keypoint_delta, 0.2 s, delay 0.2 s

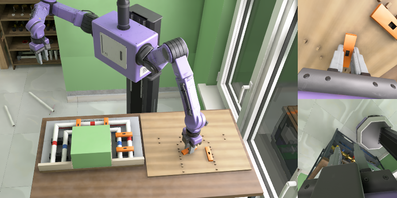R -530 1146 1487, 0 100 1, 59 -1 81, 31. L 256 1326 1041, 0 100 0, 51 0 -86, 21. Base. Camera 1349, 3 69 72, 100 -4 0

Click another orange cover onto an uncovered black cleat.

R500500500 L444439487493499521505499477 B500500500
